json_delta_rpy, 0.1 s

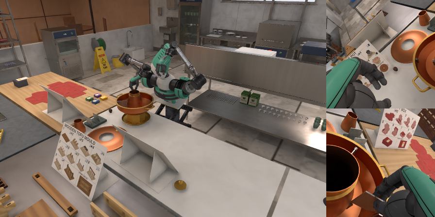R 412 -96 229, 5 0 -100, 67 -75 4, 0, tips 14 41 124, 24 53 125, 5 54 125, -10 43 56, -22 42 51. L 425 212 444, 0 -1 -100, -99 16 0, 24, tips 15 -27 125, 24 -66 125, 6 -66 125, -10 -40 66, -22 -39 60. Base. Camera 1607 1141 981, -69 -54 -48, -61 79 0

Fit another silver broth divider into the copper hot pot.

{"right": {"position": {"x": -0.4, "y": 0.3, "z": -0.3}, "rotation": {"roll": -0.7, "pitch": 0.4, "yaw": 0.0}}}
